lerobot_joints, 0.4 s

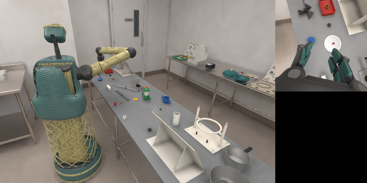R joints 133 66 54 127 83 75 69, 655 -333 261, 40 -7 -91, -18 -98 0, 60. Torso joints 640. Base. Camera -1479 -529 930, 88 -12 -46, -13 -99 1
{"j1.pos": 132.7, "j2.pos": 66.3, "j3.pos": 54.5, "j4.pos": 127.0, "j5.pos": 83.1, "j6.pos": 74.9, "j7.pos": 69.4, "grip.pos": 54, "t1.pos": 639.6, "forward.pos": 0.0, "left.pos": 0.0, "turn_left.pos": 0.0}

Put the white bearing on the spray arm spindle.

{"j1.pos": 133.7, "j2.pos": 67.5, "j3.pos": 54.3, "j4.pos": 129.3, "j5.pos": 83.6, "j6.pos": 76.1, "j7.pos": 70.3, "grip.pos": 54, "t1.pos": 639.6, "forward.pos": -0.1, "left.pos": 0.0, "turn_left.pos": 0.0}
